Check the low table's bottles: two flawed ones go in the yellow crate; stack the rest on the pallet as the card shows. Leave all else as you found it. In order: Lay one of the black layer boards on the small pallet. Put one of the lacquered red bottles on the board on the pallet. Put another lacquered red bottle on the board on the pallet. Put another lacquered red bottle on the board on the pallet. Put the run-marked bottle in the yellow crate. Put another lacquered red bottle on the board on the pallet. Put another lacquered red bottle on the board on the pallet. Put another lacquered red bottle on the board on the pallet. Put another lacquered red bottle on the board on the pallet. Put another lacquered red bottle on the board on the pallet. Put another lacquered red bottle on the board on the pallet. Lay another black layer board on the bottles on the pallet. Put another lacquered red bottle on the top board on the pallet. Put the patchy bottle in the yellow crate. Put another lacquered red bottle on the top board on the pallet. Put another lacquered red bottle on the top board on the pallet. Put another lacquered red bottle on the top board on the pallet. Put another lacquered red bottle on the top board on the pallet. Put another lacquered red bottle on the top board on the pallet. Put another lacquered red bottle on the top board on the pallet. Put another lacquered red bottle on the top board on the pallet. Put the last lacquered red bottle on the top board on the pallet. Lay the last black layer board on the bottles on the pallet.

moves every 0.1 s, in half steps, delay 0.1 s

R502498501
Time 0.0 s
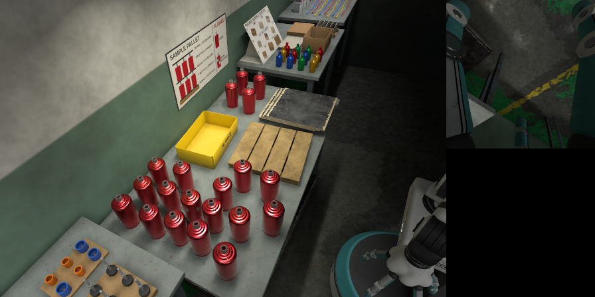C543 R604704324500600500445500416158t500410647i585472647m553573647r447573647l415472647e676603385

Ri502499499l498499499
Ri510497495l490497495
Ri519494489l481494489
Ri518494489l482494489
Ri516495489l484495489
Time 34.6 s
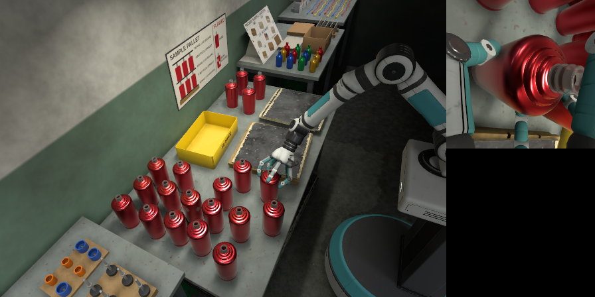C543 R534728440450571451430500571079t500452646i609465633m530542646r476535646l391465633e623604446

Ri494502505r518473487l506502505
Rt500534486i494502505m482475491r518473487l506502505
Ri494502505l506502505
Rt500533487
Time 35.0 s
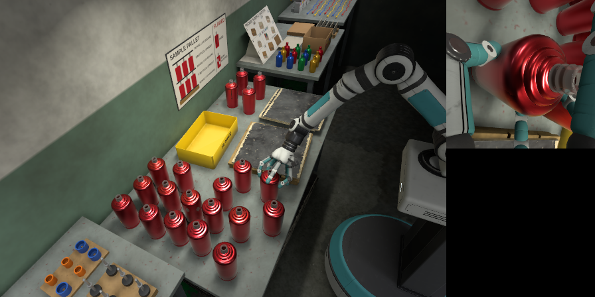C543 R534728440450571451430500571077t500453646i603467638m529541646r476535646l397467638e623604446

hold
hold
R505470503
R512442510
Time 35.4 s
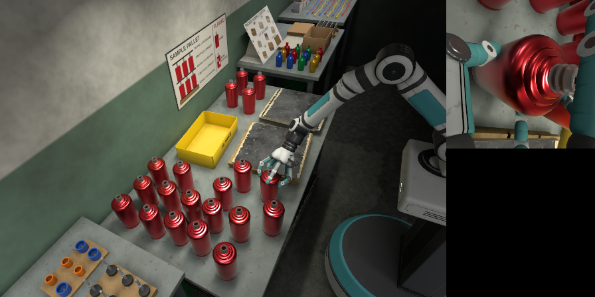C543 R535727441450571451430500571077t500453646i600468640m528541646r475534646l400468640e624602445

R524424529
R533418549
R526424571498502499500
R509436586500504500500
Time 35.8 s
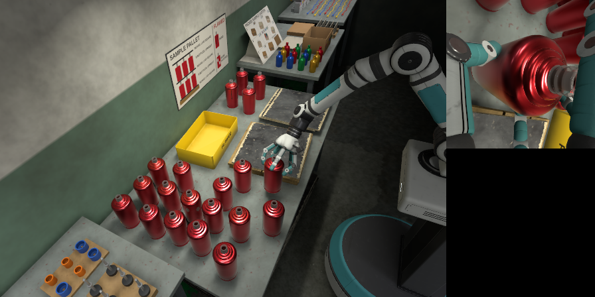C543 R540711450450571451430500572077t500453646i600468640m528541646r475534646l400468640e635594446

R480458594500504500500
R458474596500504500500
R444488595500506500500
R440492595499508502500
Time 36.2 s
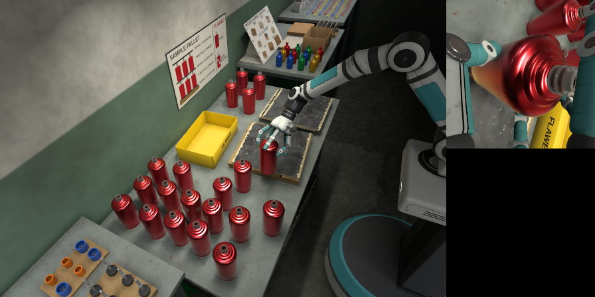C543 R532705471448571453433501574077t500453646i600468640m528541646r475534646l400468640e632600454

R439500592499508502500m485474491r518473487
R439506589501510503500
R439510585501512503500
R446510577502510501500
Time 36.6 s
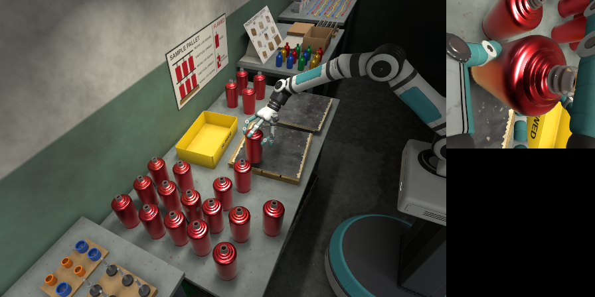C543 R518707490445571456438501578077t500453646i600468640m528541646r475534646l400468640e624614463

R462520552502506501500
R480532528501504503500
R494534510
R501528503
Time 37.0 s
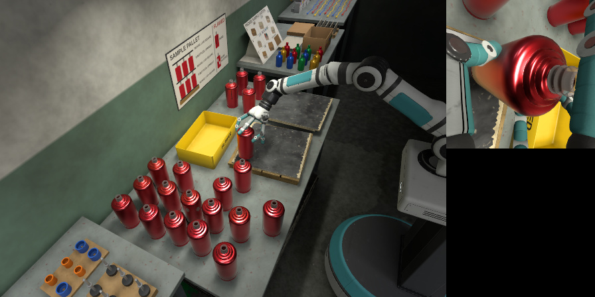C543 R512715498444571458440500580077t500453646i600468640m528541646r475534646l400468640e620625468

R503514499
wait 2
Rt500518495m492486497r510486495
Rt500499500m500500501r500499500
R503494499m500501500r499500500
